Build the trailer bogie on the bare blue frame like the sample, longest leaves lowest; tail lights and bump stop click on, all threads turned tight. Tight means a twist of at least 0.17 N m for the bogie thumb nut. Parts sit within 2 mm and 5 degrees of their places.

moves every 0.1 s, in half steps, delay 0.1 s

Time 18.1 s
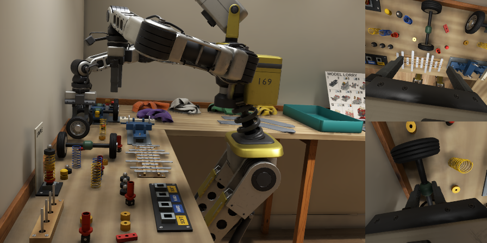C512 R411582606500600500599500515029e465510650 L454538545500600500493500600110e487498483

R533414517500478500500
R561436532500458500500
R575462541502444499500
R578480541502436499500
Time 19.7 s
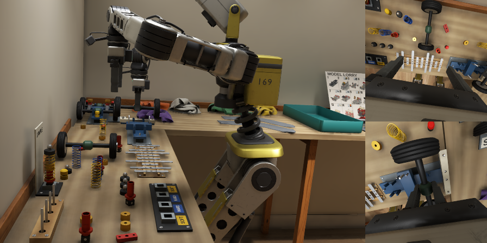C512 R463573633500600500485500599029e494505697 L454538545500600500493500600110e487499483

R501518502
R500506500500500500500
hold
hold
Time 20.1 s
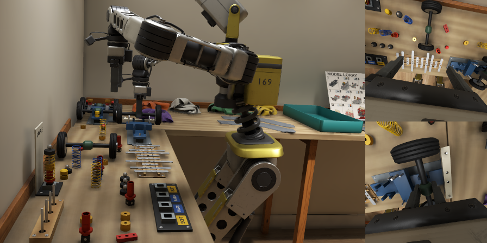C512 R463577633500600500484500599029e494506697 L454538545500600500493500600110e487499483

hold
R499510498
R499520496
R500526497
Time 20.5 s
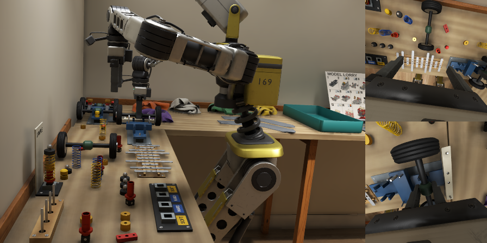C512 R463580633500600500484500599029e493507696 L454538545500600500493500600110e487499483

R500524500
R500520500
R500514500
hold
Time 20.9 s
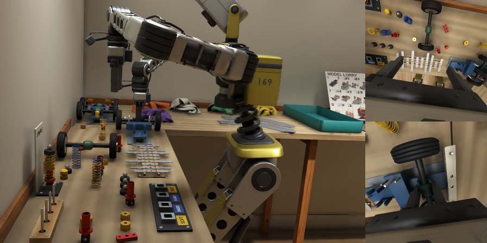C512 R463584633500600500484500599029e493508696 L454538545500600500493500600110e487499483

R500500500
hold
hold
R500500500500500500515
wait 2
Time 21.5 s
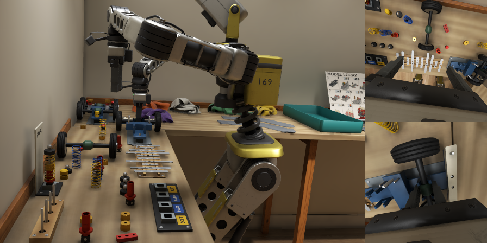C512 R463584633500600500484500599044e492509695 L455538545500600500493500600110e487499483

hold
R500488500 L497496500500500500460
R500466500 L490490498500500500460
R497440508500502500500 L479504497500498500460
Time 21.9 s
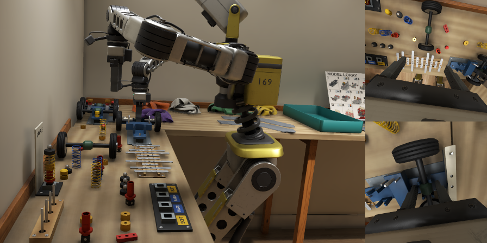C512 R463582633500600500484500599044e493508696 L454538545500600500493500600083e487498483

R491422521500506500500 L468536496500496500474
R481428548499516498500 L457568492500494500500
R465448582499532498500e554488532 L448582492500494500500
R457466606500544500500 L447586493500494500500
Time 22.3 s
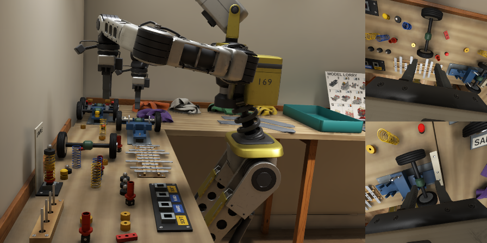C512 R459566643500600499498501600044e502504701 L445550544500600500489500599044e485504485

R453476614502552499500 L448584492500492500500
R454482616502556499500 L454578492
R453486614501556502500 L466568495498496501500
R456488612501552502500 L479552497
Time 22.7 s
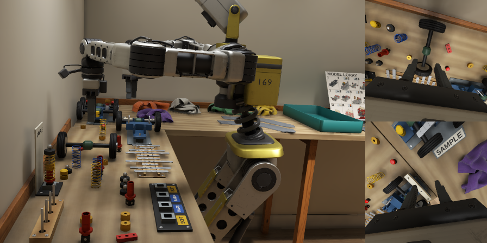C512 R449562668500600499537501593044e511506706 L435567542501600500485500599044e482512488

R458488605502546499500 L490536498
R463490589502536499500 L497522500501500502500
R471494567501524502500 L500510500
R481496543501514502500
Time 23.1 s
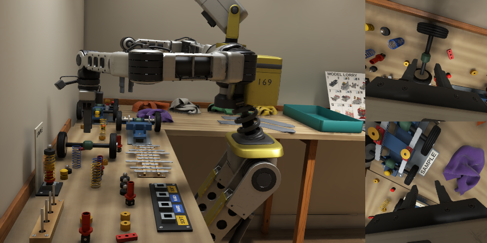C512 R441560688500600499561500579044e511507706 L434572542500600500485500599044e482515489

R492498518
hold
hold
L502526499
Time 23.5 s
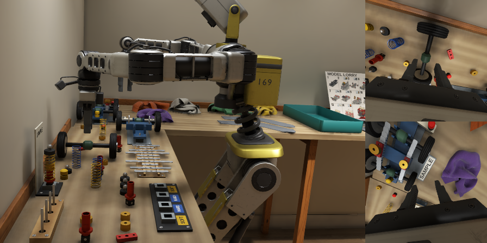C512 R440560690500600500563500577044e511506706 L434572542500600500485500599044e482515488

L502552499
L502558499
L502546499
L500534500
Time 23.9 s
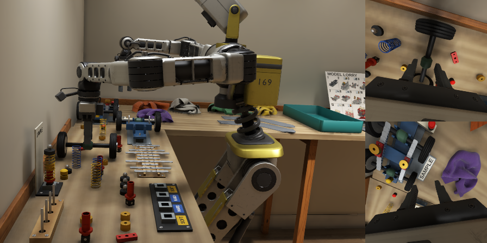C512 R440560690500600500563500577044e511506706 L434583542500600500485500599044e482520489

L500522500
L500510500
hold
L500500500
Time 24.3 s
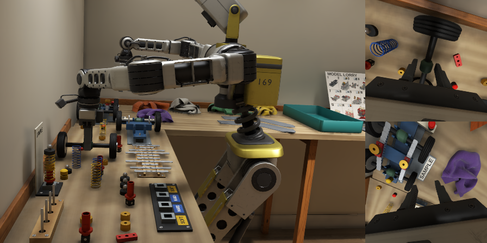C512 R440560690500600500563500577044e511506706 L434586542500600500485500599044e482521489

hold
L500500500500500500460
L500500500500500500460
L500500500500500500460
L500500500500500500490
L500496500500500500490
L500480500500500500490
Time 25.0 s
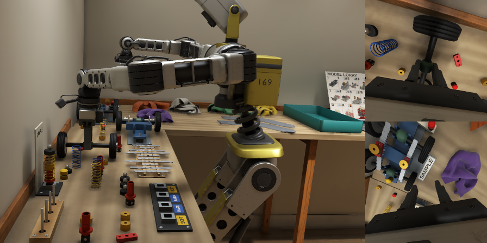C512 R440560690500600500563500577044e511506706 L434586542500600500485500599029e482521489

L500456500
L500430500e499458496
Re503492500 L500412503e497454497
L507406518e497456505
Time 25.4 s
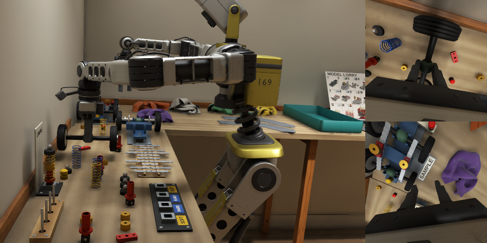C512 R440560690500600500563500577044e511507706 L434578542500600500485500599029e482517488

L519416534
L535452562
L549490587
L555510598
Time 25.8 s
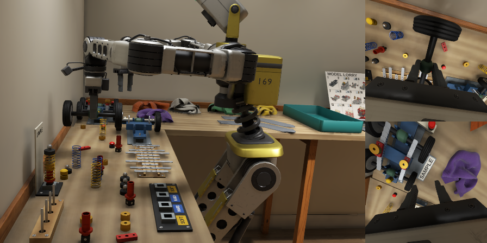C512 R440560690500600500563500578044e511505706 L440562552500600500484500599029e479509493

L556512599
L556510599
L556510599
L556510599
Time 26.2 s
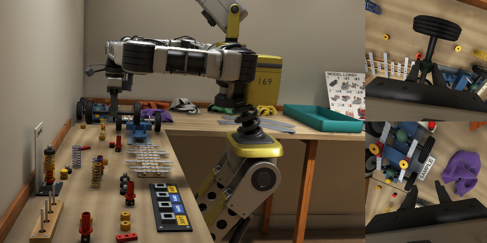C512 R440560690500600500563500577044e511505706 L450564571500600500484500599029e475510503

L555510598
L554510596
L551514590
L538530565
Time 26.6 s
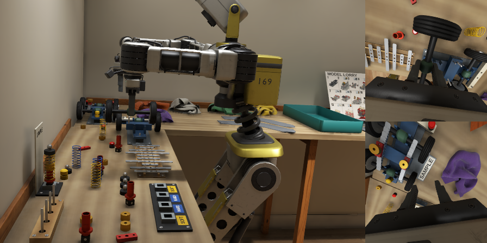C512 R440560690500600500563500577044e511505706 L464567595500600500484500599029e472512526

L523544539
L509542516502500499500
L503532503
L500516500
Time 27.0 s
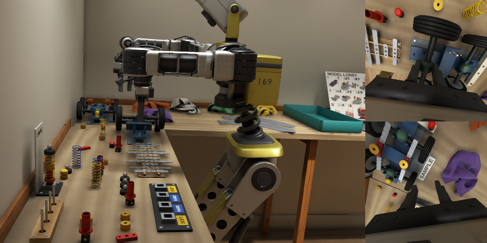C512 R440560690500600500563500578044e511505706 L469575602500600500484500599029e472517530

L499506498
hold
hold
hold
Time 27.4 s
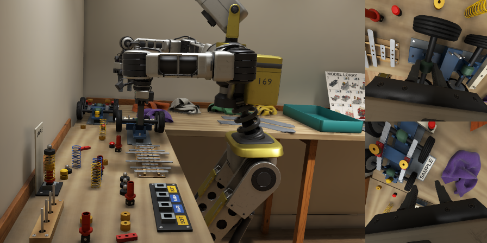C512 R440560690500600500563500578044e511505706 L468577602500600500484500599029e472517530

L500506500
L499516498
L499524498
L498524501
L500520500
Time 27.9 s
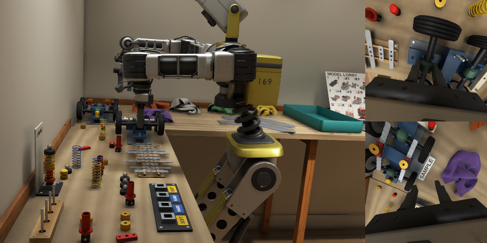C512 R440560690500600500563500577044e511505706 L468581602500600500484500599029e472519531

L500514500
L500506500
hold
hold
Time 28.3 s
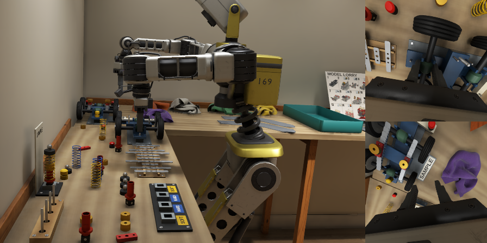C512 R440560690500600500563500577044e511505706 L468584602500600500484500599029e472521531

L501500502500500500515
hold
hold
hold
L500488500
